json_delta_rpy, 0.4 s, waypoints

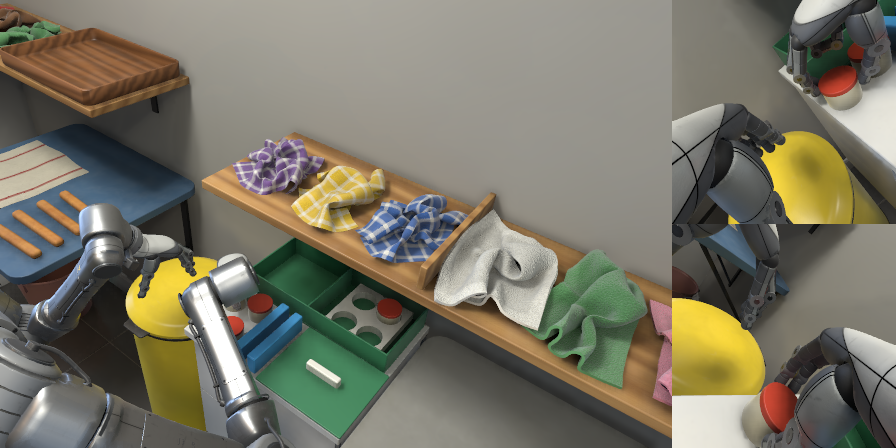R 571 -30 780, 21 13 -97, 51 83 22, 50, tips 13 16 134, 25 81 135, 7 82 135, -11 44 65. L 478 90 788, 0 0 -100, -100 0 0, 104, tips 9 10 133, 25 -112 135, 6 -113 135, -11 -113 131. Base. Camera 57 -743 1637, 62 51 -60, 68 -73 7

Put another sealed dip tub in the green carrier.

{"right": {"position": {"x": 0.6, "y": -2.6, "z": 44.7}, "grip": 0.34, "thumb": {"thumb_x": 1.0, "thumb_y": 13.1, "thumb_z": -2.0}, "index": {"index_x": -0.2, "index_y": -4.8, "index_z": -1.0}, "middle": {"middle_x": -0.1, "middle_y": -6.3, "middle_z": -1.2}, "ring": {"ring_x": 0.0, "ring_y": 1.8, "ring_z": -4.0}}, "left": {"position": {"x": 0.1, "y": 0.2, "z": -0.1}, "rotation": {"roll": 0.0, "pitch": -0.1, "yaw": 0.0}}}
